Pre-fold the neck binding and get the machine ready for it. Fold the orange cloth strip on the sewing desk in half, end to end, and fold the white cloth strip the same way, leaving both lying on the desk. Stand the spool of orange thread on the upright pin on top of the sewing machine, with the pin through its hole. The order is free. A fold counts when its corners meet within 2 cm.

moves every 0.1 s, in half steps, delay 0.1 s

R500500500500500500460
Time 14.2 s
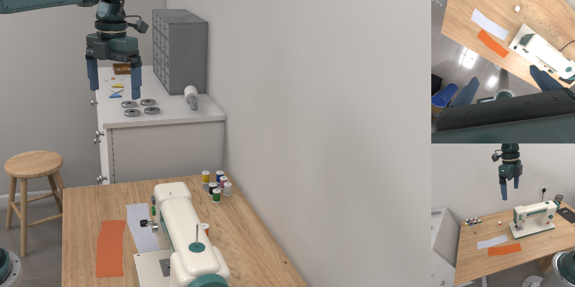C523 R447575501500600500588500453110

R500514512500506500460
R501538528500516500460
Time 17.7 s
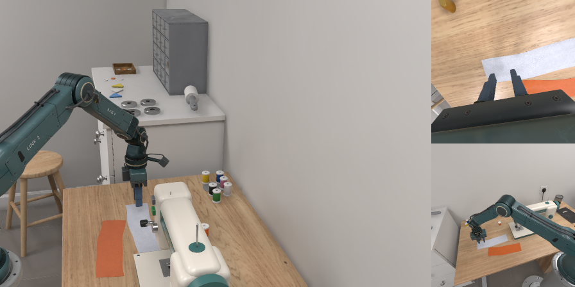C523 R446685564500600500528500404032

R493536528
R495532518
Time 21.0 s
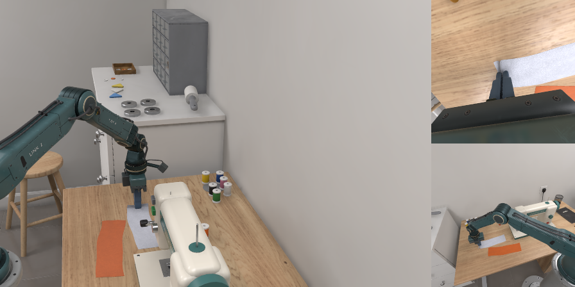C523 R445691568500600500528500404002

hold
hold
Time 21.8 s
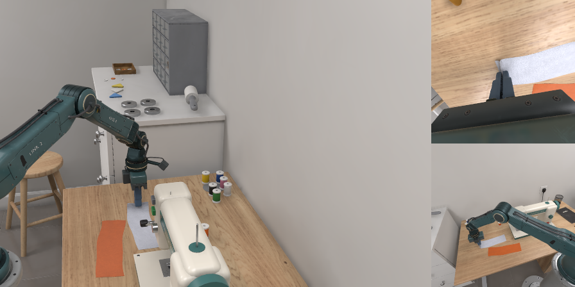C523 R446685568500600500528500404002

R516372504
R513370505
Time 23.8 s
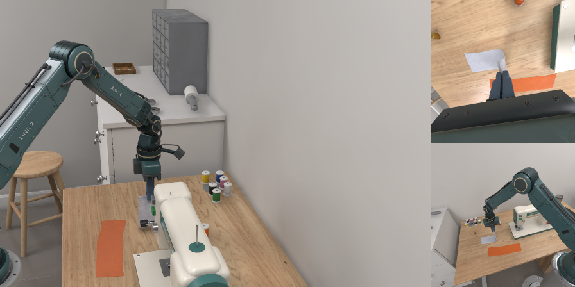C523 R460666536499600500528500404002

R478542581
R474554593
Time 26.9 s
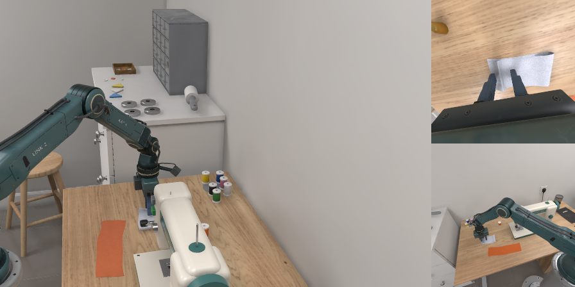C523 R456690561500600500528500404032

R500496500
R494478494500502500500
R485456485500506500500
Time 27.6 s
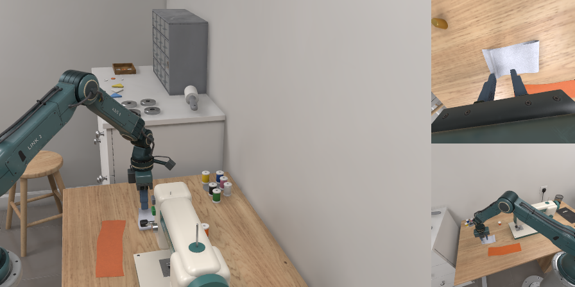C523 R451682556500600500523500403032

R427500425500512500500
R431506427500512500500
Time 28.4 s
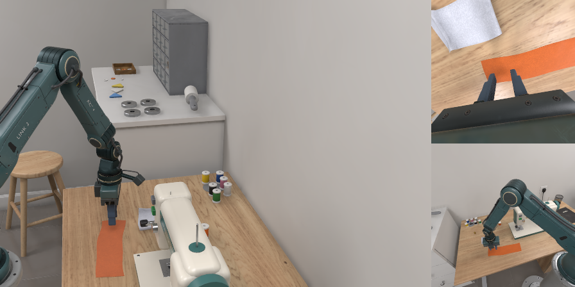C523 R432684536500600500511500401032

hold
R498510515
R495522529
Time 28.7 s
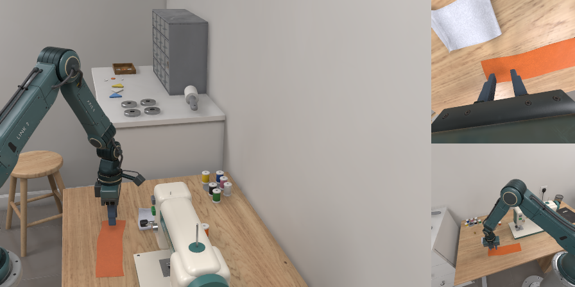C523 R432684536499600500511500401032

R494532536499500497500
R496534528
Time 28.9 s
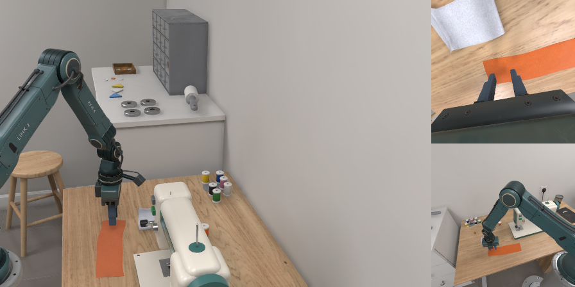C523 R432686539499600500512500401032

R497530517
R498524508
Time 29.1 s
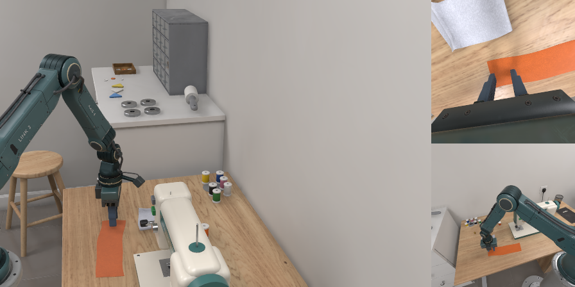C523 R431690542501600500511499401032

R498514503
hold
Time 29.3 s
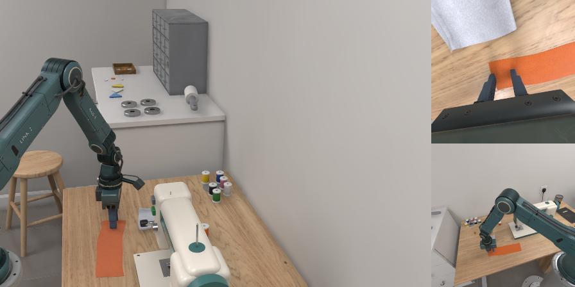C523 R431691542501600499511499401032

hold
hold
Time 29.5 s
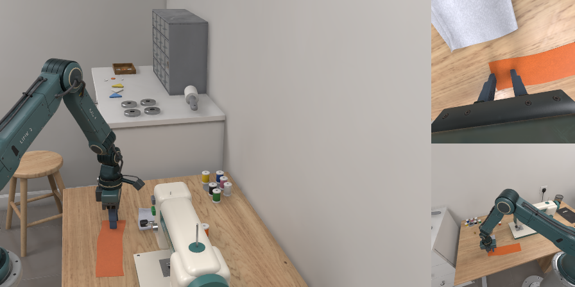C523 R431691543501600500511500401032

R501506498500500500497
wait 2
R500504500
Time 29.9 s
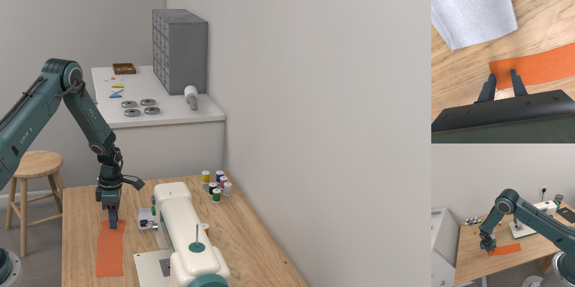C523 R431691543501600500512500401032

R500504500500500500497
R499506497500500500497
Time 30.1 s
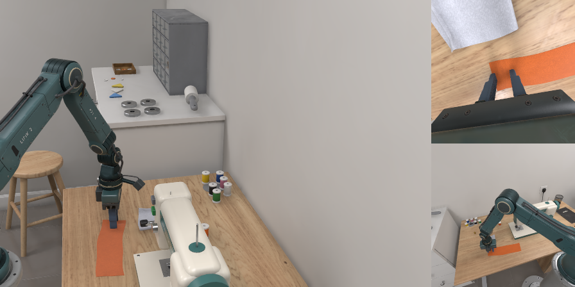C523 R431691543500600500511500401029

R499506497500500500497
R499506497497500501497
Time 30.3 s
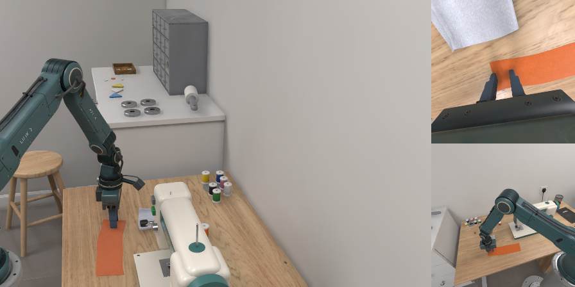C523 R431691543500600500512500401026

R499506497497500501497
R499504497500500500497
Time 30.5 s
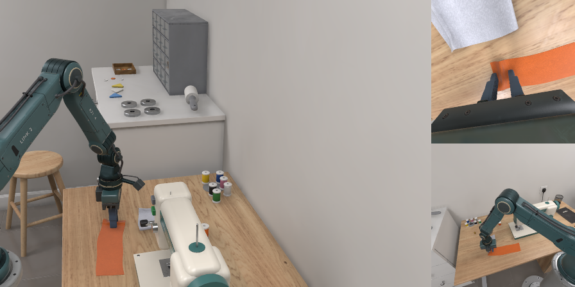C523 R431691543500600500512500401023

R499504497500500500497
R499506497500500500497
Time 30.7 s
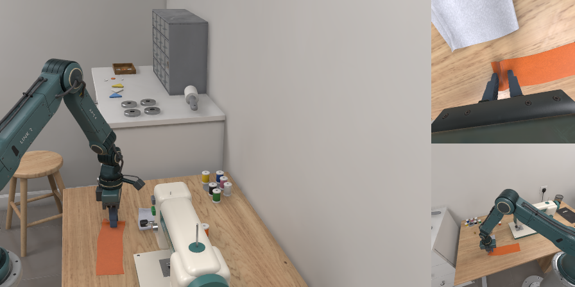C523 R431691543500600500512500401021

R499506497498500499497
R499506497498500499497
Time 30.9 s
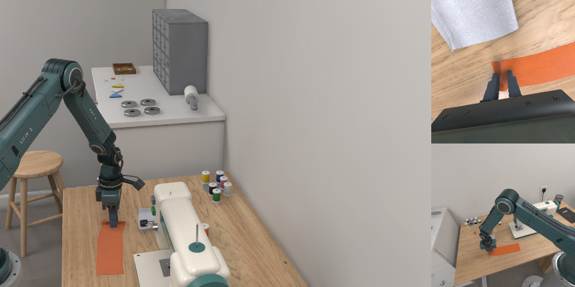C523 R431691543500600500512500401018

R499506497497500501497
R499506497499500502497
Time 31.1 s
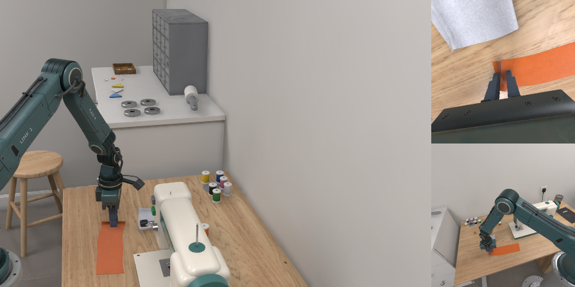C523 R431691543501600500512500401015

R500506496500500500497
R500506496500500500497
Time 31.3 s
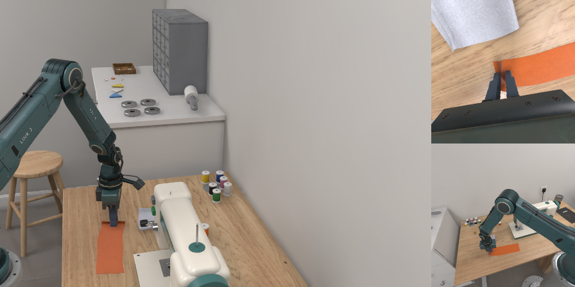C523 R431691543500600500512500401012

hold
R500506496497500501497
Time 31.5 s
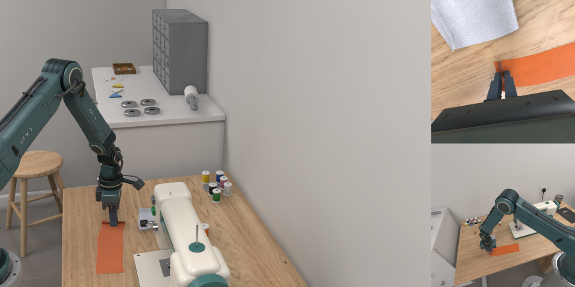C523 R431691543500600500512500401008

hold
R500504496498500499497
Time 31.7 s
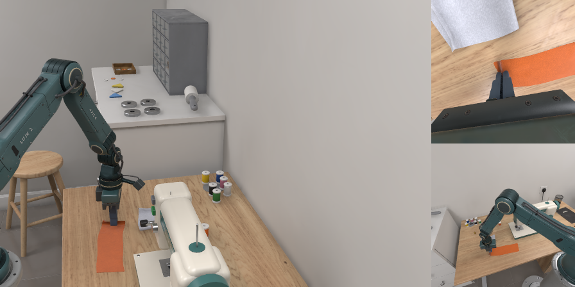C523 R431691543500600500512500401002

R499506497
hold
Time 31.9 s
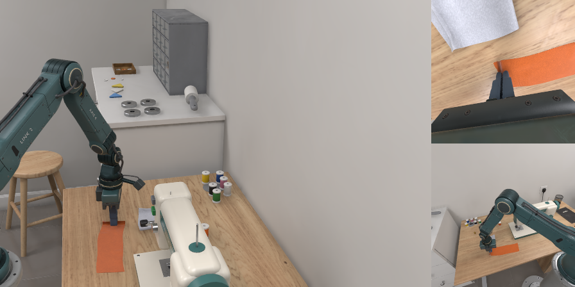C523 R431691543500600500512500401002

R499506497500500500507
hold
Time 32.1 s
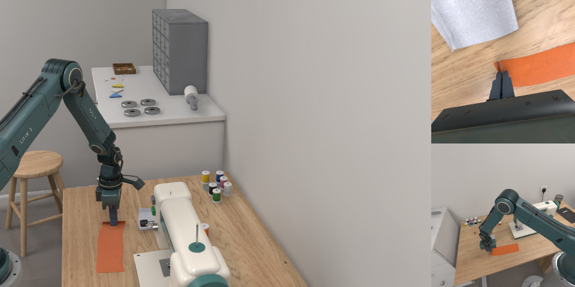C523 R431691543501600500512500401002

hold
hold
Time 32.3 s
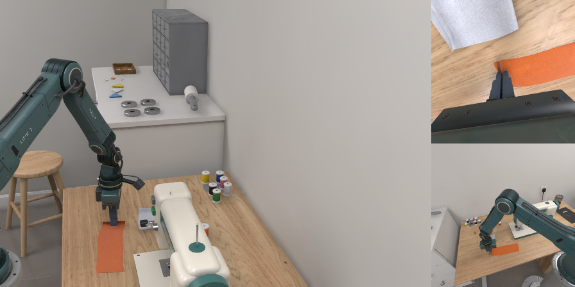C523 R431691543501600500512500401002

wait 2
R499474497
R499438497
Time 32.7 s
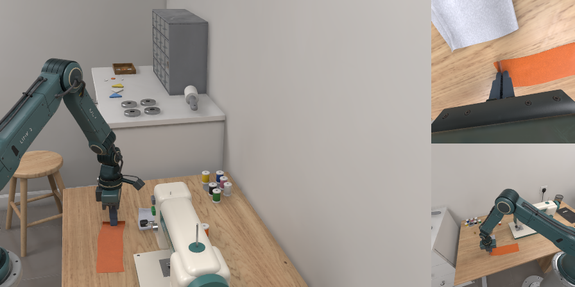C523 R431691543501600500512500401002

R502398501499500502500
R500382500
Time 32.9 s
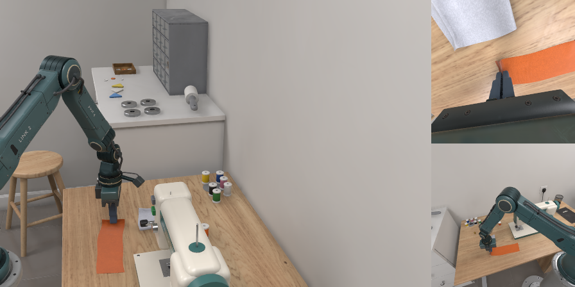C523 R431687543501600500512500401002

R502374501
R500372500
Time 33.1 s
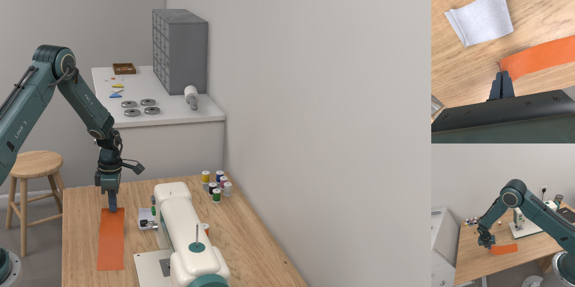C523 R431676543500600500512500401002

R501372503
R500372504
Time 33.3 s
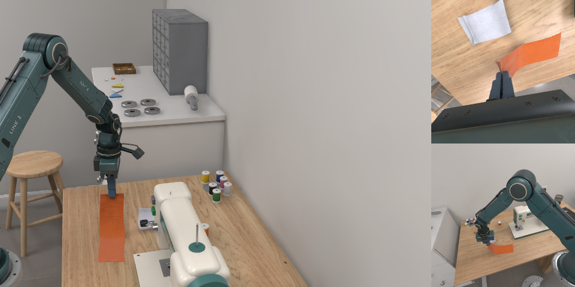C523 R431660543500600500512500401002

R500374504
R500380504
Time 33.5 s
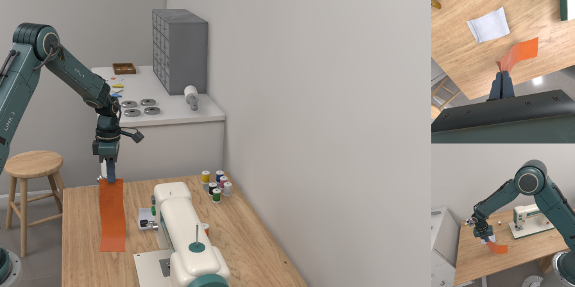C523 R431648543500600500512500401002

R500400496
R503432483
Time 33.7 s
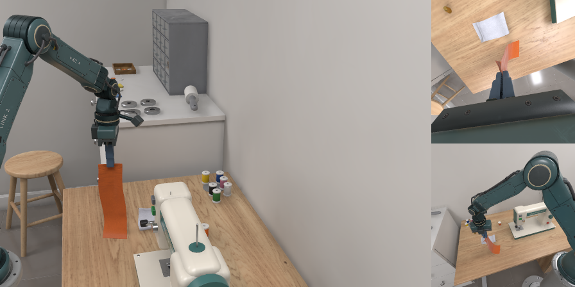C523 R431639544500600500512500401002

R505480457
R508520436
